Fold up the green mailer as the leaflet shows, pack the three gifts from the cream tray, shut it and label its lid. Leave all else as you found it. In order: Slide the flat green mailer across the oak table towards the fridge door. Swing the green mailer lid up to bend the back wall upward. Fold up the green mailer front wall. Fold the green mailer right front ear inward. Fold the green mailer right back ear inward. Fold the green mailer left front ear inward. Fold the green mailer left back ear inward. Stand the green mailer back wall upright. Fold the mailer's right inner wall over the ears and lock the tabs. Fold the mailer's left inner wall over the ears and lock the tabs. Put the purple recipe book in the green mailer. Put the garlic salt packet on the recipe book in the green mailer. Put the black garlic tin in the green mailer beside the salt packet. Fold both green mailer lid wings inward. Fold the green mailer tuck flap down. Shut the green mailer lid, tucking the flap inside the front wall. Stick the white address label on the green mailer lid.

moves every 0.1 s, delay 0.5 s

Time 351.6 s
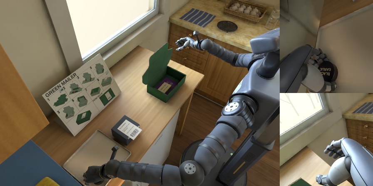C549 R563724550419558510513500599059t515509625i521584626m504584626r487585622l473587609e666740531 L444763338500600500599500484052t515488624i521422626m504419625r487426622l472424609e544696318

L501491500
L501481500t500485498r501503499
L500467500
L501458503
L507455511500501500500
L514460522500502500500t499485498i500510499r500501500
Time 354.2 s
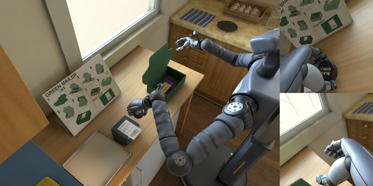C549 R563724550419558510513500599059t515509625i521584626m504584626r487585622l473587609e666740531 L498738424500600500591500458050t515487624i521423625m504420625r487427622l472426609e531703336

L533501547501504500500e494508553
L532501546500504500500e498507554
L532501546500504500500e501505553
L533501547500504500500
L533501546500504500500
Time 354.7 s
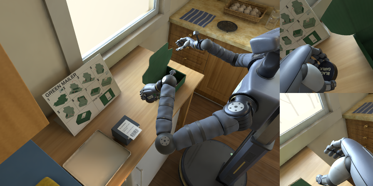C549 R563724550419558510513500599059t515509625i521584626m504584626r487585622l473587609e666740531 L515738451500600500587500451050t515487624i521423625m504420625r487427622l472426609e523710363

L532500546501504500500
L532501546501504500500
L531502545500503500500e517497548
L528510539500503500500e517499539
L522519531e516507527
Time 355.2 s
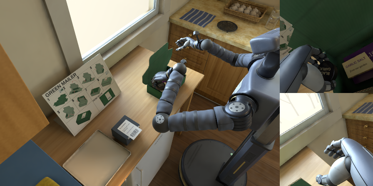C549 R563724550419558510513500599059t515509625i521584626m504584626r487585622l473587609e666740531 L533739476500600500583500445050t515487624i521423625m504420625r487427622l472426609e524712392

L513530517501502500500e511514511
L504535506e506516499
L500531500
L499524499t501484498
L500518499
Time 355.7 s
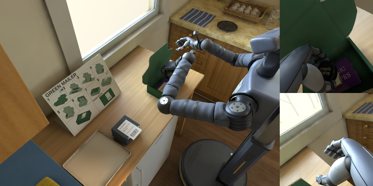C549 R563724550419558510513500599059t515509625i521584626m504584626r487585622l473587609e666740531 L549742499500600500580500440050t515487624i521423625m504420625r487427622l472426609e533714414

L501514500
L500508500
hold
L500500499
hold
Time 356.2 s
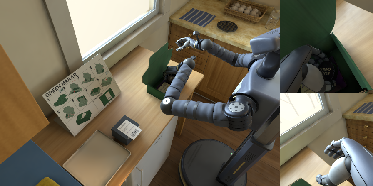C549 R563724550419558510513500599059t515509625i521584626m504584626r487585622l473587609e666740531 L551758502500600500579500439050t515487624i521423625m504420625r487427622l472426609e535720413

L500500500t500488499i500507499m501504500
Lt500496500i500502500m500501500r500501500
Lt500501500i500499500m500499500r500499500l500499500
Lt500502500i500498500m500498500r500497500l500497500
Lt500503500i500497500m500496500r500496500l500496500
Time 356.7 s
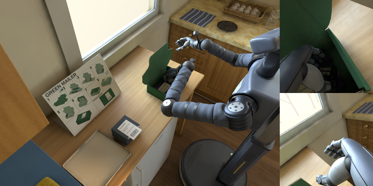C549 R563724550419558510513500599059t515509625i521584626m504584626r487585622l473587609e666740531 L551761502500600500579500439050t515487624i521423625m504420625r487427622l472426609e536722413

Lt500504500i500496500m500496500r500495500l500495500
Lt500507500i500490500m500492500r500486500l500487500
Lm500494500r500487500
Ll501492499
Lt500501500l500497499
Ll500498499
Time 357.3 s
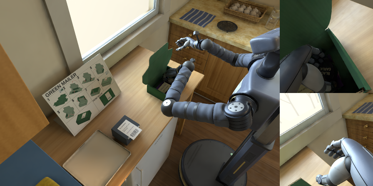C549 R563724550419558510513500599059t515509625i521584626m504584626r487585622l473587609e666740531 L551761502500600500579500439058t515491624i521419625m504417625r487423622l472422609e536722413

hold
hold
R500498500 L500498500
R500492500e501492500 L500492500l500501501e500490501
R500484500e501483500 L500483500e500482501
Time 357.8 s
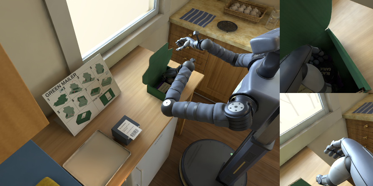C549 R563724550419558510513500599059t515509625i521584626m504584626r487585622l473587609e666740531 L551761502500600500579500439070t515496624i522411625m504411625r487410622l472409609e536722413

R500476499e500477501 L500476499l500501500e500477501
R501473499e498477501 L501473499l500499500e500476501
R500474500e499477501 L500475499e500476501
R500477500e500478500 L500477500l501500500e500478501
R500479500e501479500 L500479500l501500500e500479501
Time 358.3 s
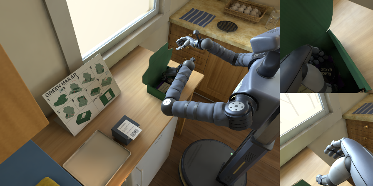C549 R563720550419558510513500599059t515509625i521584626m504584626r487585622l473587609e666737531 L551757502500600500579500439070t515496624i522411625m504411625r487410622l472409609e536718413

R500480500e501479500 L500480500l500500501e500479501
R500484500e503480499 L500484500e501481500
R500491499e504487498 L500491500e501487500
hold
R500500500
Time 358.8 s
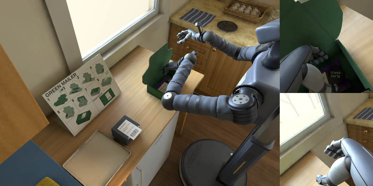C549 R563707550419558510513500599059t515509625i521584626m504584626r487585622l473587609e665725532 L551744502500600500579500439070t515496624i522411625m504411625r487410622l473409608e535705413

hold
hold
R500505500 L492486488505494498500t500498500i499502500m500502500r500501500l500501500
R500512499 L483474476511488496500t500495500m500501500r500505500l500503500
R500516498 L475475465516484494500t501480499i499510500m500505499
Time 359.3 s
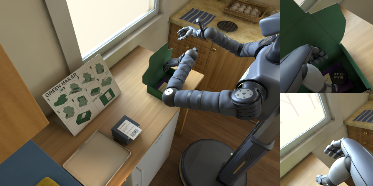C549 R563703550419558510513500599059t515509625i521584626m504584626r487585622l473587609e666719531 L551740502500600500579500439070t515496624i522411625m504411625r487410622l473410609e536700413

R499516498 L471483460518482493500t500497500i500502500m500501500
R499516499500501501500 L470488458519480492500t501483499i500510500m500507500l499498499e491511442
R499516499 L470489459519480492500t499507500i501498500m500501501l499497499e495509442
R500517500 L469489460519480493500m500501500e500508442
R501516500 L466490462520479494500i500496500e504507444
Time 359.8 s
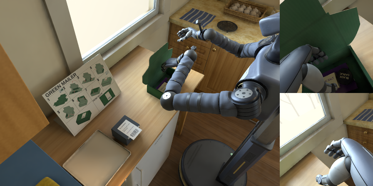C549 R563707550419558510513500599059t515509625i521584626m504584626r487585622l473587609e668721530 L545732494504599515587504451062t515490624i521414625m504412625r487414622l474415610e531701402

R501516499 L461493465520479496500e507504448
R500516499 L455496468519479498500e509503455
R499516500 L449499473518479501500e510503464
R499515500 L446501478517479502500e510505474
R500510500 L445502480517479503500e510506483
